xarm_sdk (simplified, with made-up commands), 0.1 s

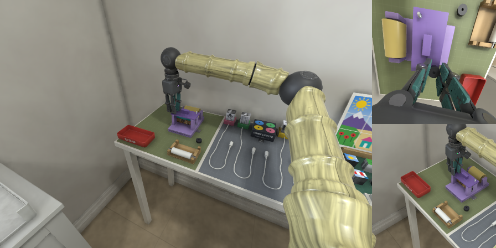R 796 -282 116, 0 0 -100, -51 86 0, 23. Base. Head -25 34. Camera 131 -39 497, 75 -35 -56, -42 -91 0
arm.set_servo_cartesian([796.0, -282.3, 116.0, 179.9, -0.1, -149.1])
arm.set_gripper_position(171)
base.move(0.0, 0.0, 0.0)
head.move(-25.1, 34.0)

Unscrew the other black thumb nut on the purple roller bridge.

arm.set_servo_cartesian([795.4, -282.4, 118.4, 179.9, -0.1, -149.0])
arm.set_gripper_position(0)
head.move(-25.0, 34.0)
